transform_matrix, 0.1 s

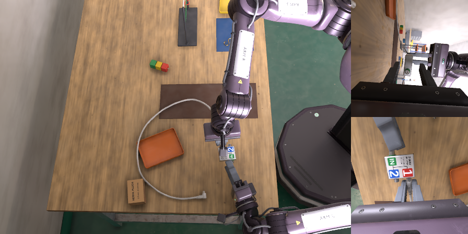R 545 -201 850, 0 -1 -100, 85 -53 1, 12. L 579 -118 848, -29 -96 0, 0 1 100, 46. Camera 846 140 2024, -18 -39 -90, -80 59 -10
right matrix: 0.525 0.851 0.002 0.545 0.851 -0.525 -0.006 -0.201 -0.004 0.005 -1.000 0.850; gripper: 0.012
left matrix: 0.958 -0.001 -0.286 0.579 -0.286 0.005 -0.958 -0.118 0.003 1.000 0.004 0.848; gripper: 0.046

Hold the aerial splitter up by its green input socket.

right matrix: 0.525 0.851 0.002 0.545 0.851 -0.525 -0.005 -0.202 -0.003 0.005 -1.000 0.850; gripper: 0.000
left matrix: 0.959 -0.002 -0.284 0.573 -0.284 0.005 -0.959 -0.141 0.003 1.000 0.004 0.847; gripper: 0.036
